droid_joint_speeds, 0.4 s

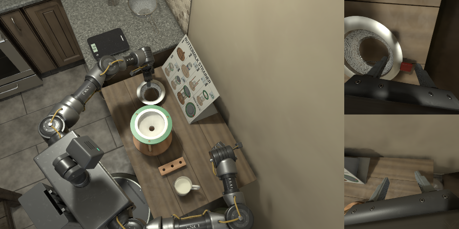R joints 96 39 -95 105 -74 -25 -26, 629 -261 235, 53 0 -85, 0 -100 0, 69. L joints 84 25 -118 41 -64 19 85, 648 396 44, 0 0 -100, 45 89 0, 75. Torso joints 758. Base. Camera 147 -336 1592, 27 27 -92, 75 -66 3

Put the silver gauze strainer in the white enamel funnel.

[0.00, 0.00, 0.00, 0.00, 0.00, 0.00, 0.00, 0.37, 0.00, 0.00, 0.00, -0.01, 0.00, 0.00, 0.00, 0.72, 0.000, 0.000, 0.000, 0.000]
